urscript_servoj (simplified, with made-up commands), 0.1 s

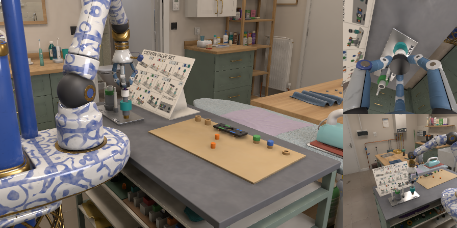R joints -27 23 24 99 -12 59 -123, 382 328 174, 3 0 -100, -100 3 -3, 37, tips 0 -27 146, 24 13 146, -23 13 146. Torso joints 585. Base. Camera -250 -947 503, 54 78 -32, 82 -57 0
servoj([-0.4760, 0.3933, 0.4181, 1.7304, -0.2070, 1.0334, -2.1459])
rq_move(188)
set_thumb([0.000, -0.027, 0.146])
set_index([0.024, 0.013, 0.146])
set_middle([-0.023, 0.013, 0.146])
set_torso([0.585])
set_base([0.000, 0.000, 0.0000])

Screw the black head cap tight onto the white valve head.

servoj([-0.4824, 0.3964, 0.4144, 1.7438, -0.2209, 1.0121, -2.1333])
rq_move(215)
set_thumb([0.000, -0.011, 0.140])
set_index([0.004, 0.001, 0.136])
set_middle([-0.003, 0.002, 0.136])
